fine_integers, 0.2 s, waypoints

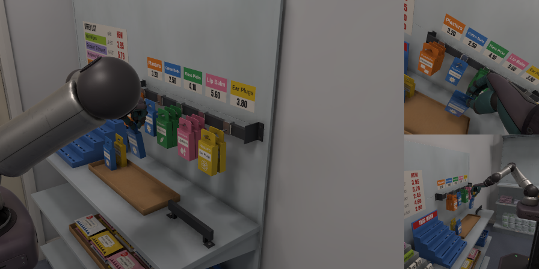R 517 167 250, 29 19 -94, 96 0 30, 0, tips 15 41 124, 24 54 125, 6 53 125, -10 41 57, -22 41 52. Base. Camera -1 -759 642, 60 71 -37, 77 -64 1
51681,16734,25015,21057,21640,5314,0,1464,4053,12440,2396,5412,12478,612,5344,12515,-964,4101,5689,-2160,4066,5158,0,0,0

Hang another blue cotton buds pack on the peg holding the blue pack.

52309,20798,28667,20873,21587,5522,0,1620,5150,12024,2258,4958,12306,581,4821,12234,-972,4112,5666,-2124,4062,5160,29,71,-1
